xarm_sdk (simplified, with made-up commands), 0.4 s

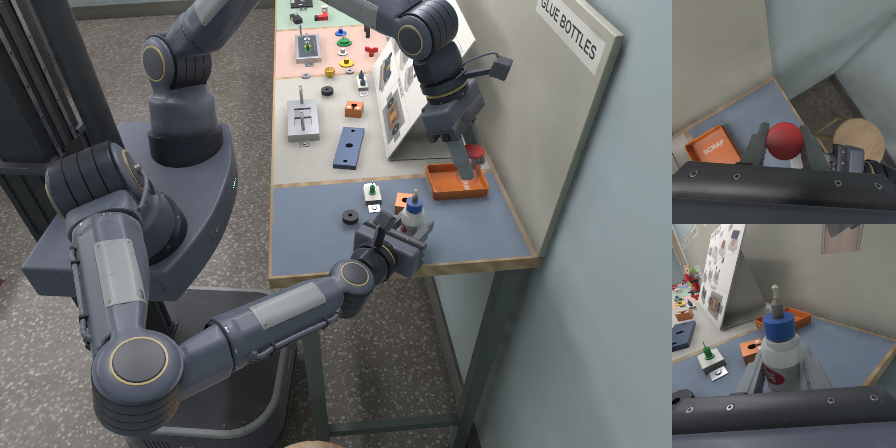R 553 -100 42, 49 85 -18, 87 -50 0, 40. L 633 -100 173, 39 -21 -90, -47 -88 0, 35. Base. Camera 486 -771 681, -8 72 -69, 100 8 -3
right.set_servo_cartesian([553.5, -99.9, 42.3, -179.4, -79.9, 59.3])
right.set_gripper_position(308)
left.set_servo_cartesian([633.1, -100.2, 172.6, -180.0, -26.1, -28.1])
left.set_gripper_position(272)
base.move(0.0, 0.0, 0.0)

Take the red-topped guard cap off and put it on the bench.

right.set_servo_cartesian([553.5, -100.0, 42.3, -179.6, -80.0, 59.5])
right.set_gripper_position(250)
left.set_servo_cartesian([678.8, -93.4, 91.7, -180.1, -26.6, -25.6])
left.set_gripper_position(211)
